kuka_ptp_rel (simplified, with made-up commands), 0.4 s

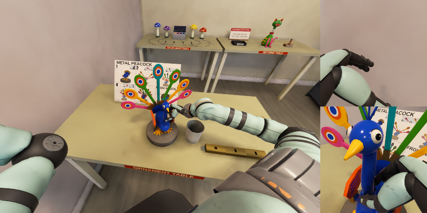R joints 2 67 -15 124 66 -44 78, 416 -259 192, 16 66 -74, 98 -20 4, 7, tips 13 26 104, 13 53 105, 6 38 53. L joints 79 -10 48 131 -32 -98 89, 408 447 570, 94 29 -20, 32 -93 17, 81, tips 13 10 103, 18 -89 104, 3 -89 105. Torso joints 443. Base. Head -28 43. Camera 66 -41 649, 65 -35 -68, -47 -88 0

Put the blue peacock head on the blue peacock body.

R: PTP_REL {A1 -0.32, A2 -0.33, A3 -0.19, A4 -0.18, A5 -0.47, A6 0.35, A7 -0.33}
R: GRIP(0.0)
R: SET_thumb({thumb_x -3.5, thumb_y -18.0, thumb_z 8.4})
R: SET_index({index_x -3.5, index_y 16.8, index_z 9.2})
